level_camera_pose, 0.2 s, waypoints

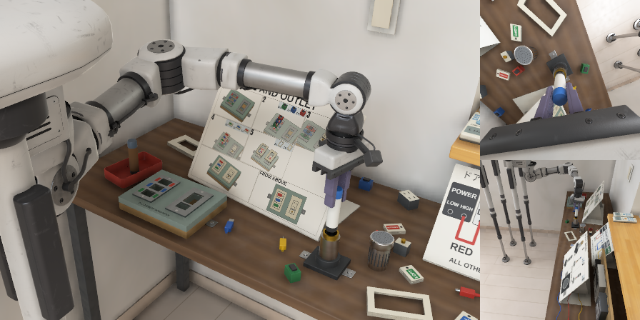R 203 588 897, -1 100 0, -75 0 -66, 24. Base. Camera 1459, 1 49 87, 100 -2 0
R551647474499600500425500434024 B500500500

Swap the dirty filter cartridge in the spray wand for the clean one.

R551649474499600500425500434015
